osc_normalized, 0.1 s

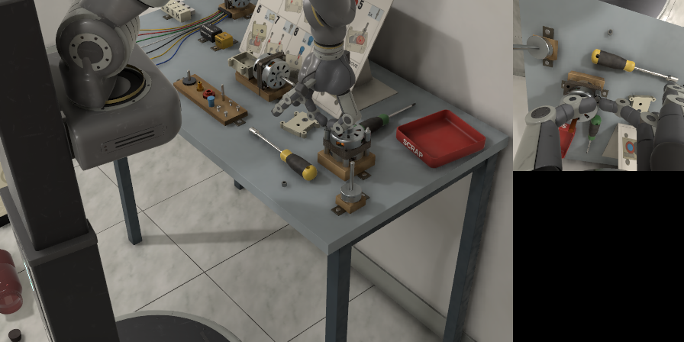R 504 -9 101, 0 0 -100, -35 94 0, 3, tips 0 -16 158, 30 114 166, 0 11 160, -30 109 169. Camera -217 -1133 1046, 34 70 -62, 88 -47 -4

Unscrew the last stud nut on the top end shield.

[0.009, -0.002, 0.002, 0.001, -0.001, -0.296, 0.89, 0.000, 0.000, 0.000, 0.000, 0.000, 0.000, 0.000, 0.000, 0.000, 0.000, 0.000, 0.000]
